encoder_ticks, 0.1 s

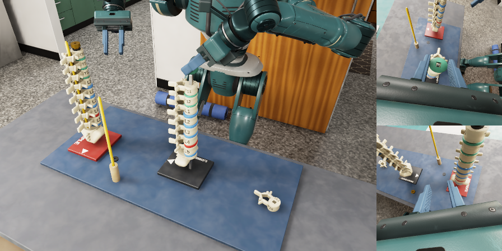R joints 111 78 -99 140 -106 56 39, 419 -203 307, 63 35 -69, 50 -87 1, 35. L joints 93 44 -73 84 -56 78 -46, 513 113 370, 0 -71 -70, -100 -1 0, 37. Torso joints 382. Base. Camera 1103 405 701, -70 -36 -61, -45 89 0
3313,2941,921,3637,845,2687,2491,35,3106,2550,1222,3009,1408,2936,1521,37,382,0,0,2048

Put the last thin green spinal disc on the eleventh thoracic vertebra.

3313,2941,921,3637,845,2687,2491,35,3091,2556,1219,3019,1402,2923,1515,28,382,0,0,2048
